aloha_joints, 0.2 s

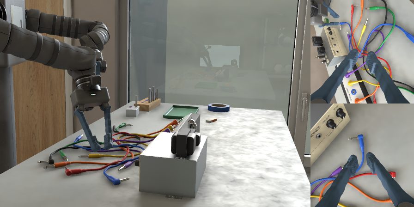R joints 68 83 -89 116 -160 92 77, 446 -559 85, 24 -44 -86, -88 -48 0, 19. L joints 83 12 -98 108 -130 44 -69, 419 -230 174, 11 -74 -67, -22 64 -74, 19. Camera 477 -1558 388, 11 98 -18, 99 -11 2
[1.444, 0.204, -1.712, 1.877, -2.264, 0.759, -1.198, 0.16, 1.181, 1.454, -1.553, 2.019, -2.798, 1.609, 1.335, 0.15]

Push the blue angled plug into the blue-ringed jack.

[1.444, 0.204, -1.712, 1.877, -2.264, 0.759, -1.198, 0.20, 1.168, 1.447, -1.558, 1.991, -2.793, 1.578, 1.343, 0.15]
